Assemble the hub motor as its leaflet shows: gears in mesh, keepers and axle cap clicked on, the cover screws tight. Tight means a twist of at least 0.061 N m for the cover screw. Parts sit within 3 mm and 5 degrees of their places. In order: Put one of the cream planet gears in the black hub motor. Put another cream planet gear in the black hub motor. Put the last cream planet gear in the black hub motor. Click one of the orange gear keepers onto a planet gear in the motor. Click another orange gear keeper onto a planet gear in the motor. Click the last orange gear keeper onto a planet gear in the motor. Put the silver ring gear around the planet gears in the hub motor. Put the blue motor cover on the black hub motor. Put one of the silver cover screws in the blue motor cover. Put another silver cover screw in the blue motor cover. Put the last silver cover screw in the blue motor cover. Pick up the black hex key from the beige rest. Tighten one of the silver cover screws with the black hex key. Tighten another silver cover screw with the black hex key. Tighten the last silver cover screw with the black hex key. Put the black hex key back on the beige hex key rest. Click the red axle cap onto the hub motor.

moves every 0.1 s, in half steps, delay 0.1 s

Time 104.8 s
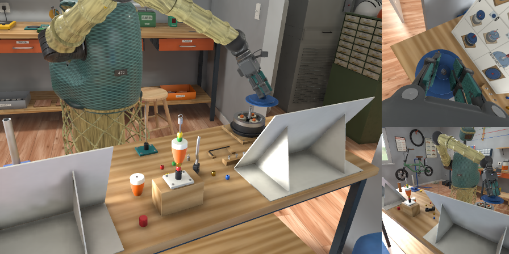C526 R574605557556579477461500408031e446511520

R457514491500522502500
R476520496500512502500
R492520499
R498514500500502500500
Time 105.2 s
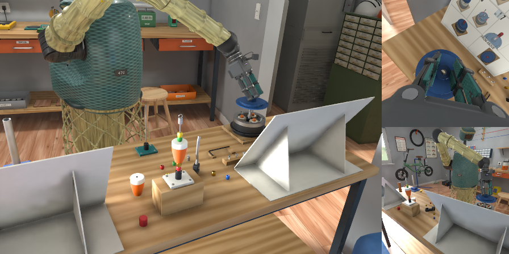C526 R566609555552580469449500414031e443506521

hold
hold
hold
R498504500498494500500
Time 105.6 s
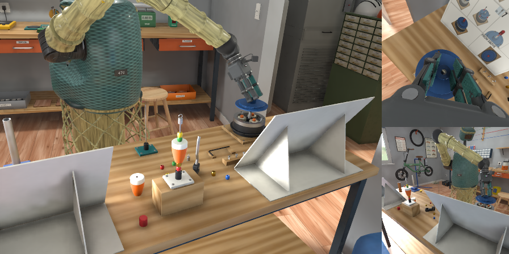C526 R566610555552580469448500414031e444507521

R498508502498488502500
R498512502500490500500
R500514500502494500500
R500518500500496500500
